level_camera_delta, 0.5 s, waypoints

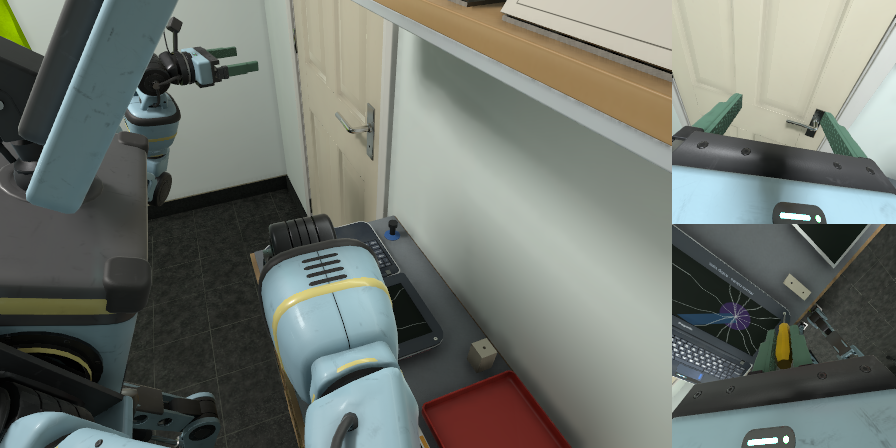R -48 526 339, 0 100 2, -35 2 -94, 19. L -231 308 970, 82 7 56, 56 3 -83, 110. Base. Camera 663, -2 65 76, 100 3 0

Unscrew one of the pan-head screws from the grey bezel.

R500498499500500500482 L500500500 B500500500
